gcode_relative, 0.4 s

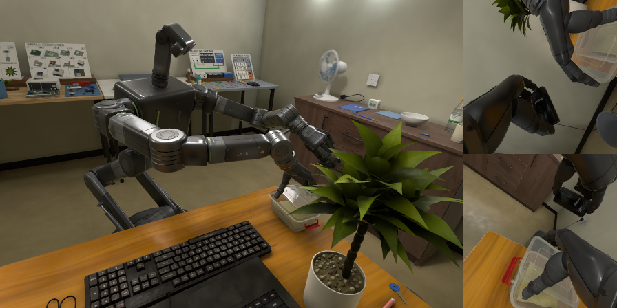R 673 39 57, 0 -1 -100, 55 84 -1, 96, tips 16 -17 121, 21 108 123, 4 105 126, -13 105 122, -28 101 104. L 739 159 153, 68 23 -70, -60 72 -34, 56, tips 15 2 125, 15 -94 126, 6 -45 63, -10 -43 56, -22 -42 51. Base. Camera 871 -685 535, -48 76 -43, 83 56 6

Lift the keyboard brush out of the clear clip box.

T1 M100 (thumb) 0.3 -1.2 -1.8
T1 M100 (middle) 0.0 1.0 -0.5
T2 G91 G1 X0.0 Y0.0 Z0.0 A0.0 B0.0 C0.0 S41.0
